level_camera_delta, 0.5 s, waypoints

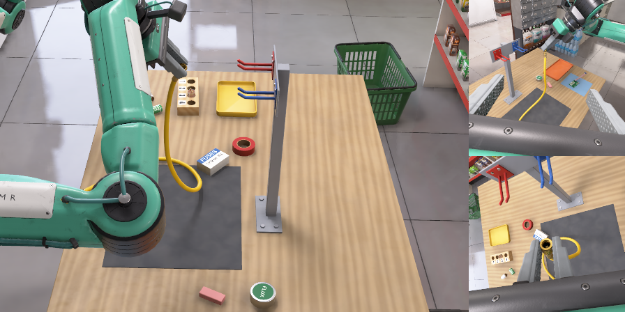R -80 641 1069, 50 80 32, -1 37 -93, 15. L -291 502 1362, 55 31 -77, -83 9 -55, 110. Camera 1062, 2 62 78, 100 -3 0

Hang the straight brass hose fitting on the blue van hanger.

R525502495474506467485 L500501500500500500500
